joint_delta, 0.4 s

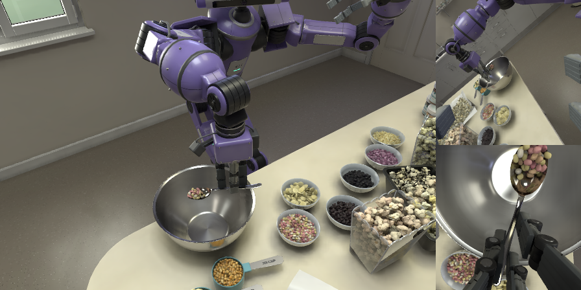R joints 142 79 -121 64 -61 84 119, 672 -431 164, 1 1 -100, -92 40 -1, 9. L joints 88 66 3 100 -49 89 -48, 493 114 437, -4 -92 -38, -89 21 -41, 128. Torso joints 398. Camera 1134 -732 721, -68 39 -62, 54 84 -6

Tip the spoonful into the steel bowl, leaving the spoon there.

R446583551514599431423491
